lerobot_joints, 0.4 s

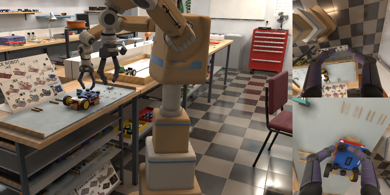R joints 96 21 -126 63 -61 19 -25, 485 -293 94, 0 0 -100, -95 33 0, 31, tips 0 -24 146, 0 24 147. L joints 141 46 -123 128 -74 30 37, 308 308 301, 0 -1 -100, 63 78 0, 31, tips 0 24 146, 0 -23 147. Torso joints 606. Base. Camera 240 1385 588, -7 -95 -32, -100 7 2
{"right_j1.pos": 95.7, "right_j2.pos": 20.9, "right_j3.pos": -126.0, "right_j4.pos": 63.5, "right_j5.pos": -60.6, "right_j6.pos": 19.3, "right_j7.pos": -24.9, "right_grip.pos": 24, "right_thumb_x.pos": 0.0, "right_thumb_y.pos": -23.5, "right_thumb_z.pos": 145.9, "right_index_x.pos": 0.0, "right_index_y.pos": 23.9, "right_index_z.pos": 147.0, "left_j1.pos": 141.2, "left_j2.pos": 45.9, "left_j3.pos": -123.0, "left_j4.pos": 127.6, "left_j5.pos": -74.1, "left_j6.pos": 30.1, "left_j7.pos": 37.2, "left_grip.pos": 24, "left_thumb_x.pos": 0.0, "left_thumb_y.pos": 23.9, "left_thumb_z.pos": 145.8, "left_index_x.pos": 0.0, "left_index_y.pos": -23.3, "left_index_z.pos": 146.8, "t1.pos": 606.2, "forward.pos": 0.0, "left.pos": 0.0, "turn_left.pos": 0.0}

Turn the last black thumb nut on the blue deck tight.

{"right_j1.pos": 96.9, "right_j2.pos": 20.1, "right_j3.pos": -130.1, "right_j4.pos": 64.9, "right_j5.pos": -57.0, "right_j6.pos": 20.9, "right_j7.pos": -73.1, "right_grip.pos": 24, "right_thumb_x.pos": 0.0, "right_thumb_y.pos": -23.5, "right_thumb_z.pos": 146.0, "right_index_x.pos": 0.0, "right_index_y.pos": 23.8, "right_index_z.pos": 147.0, "left_j1.pos": 141.0, "left_j2.pos": 45.9, "left_j3.pos": -123.3, "left_j4.pos": 127.8, "left_j5.pos": -73.7, "left_j6.pos": 29.7, "left_j7.pos": 37.4, "left_grip.pos": 25, "left_thumb_x.pos": 0.0, "left_thumb_y.pos": 23.9, "left_thumb_z.pos": 145.8, "left_index_x.pos": 0.0, "left_index_y.pos": -23.7, "left_index_z.pos": 147.0, "t1.pos": 608.4, "forward.pos": 0.0, "left.pos": 0.0, "turn_left.pos": 0.0}
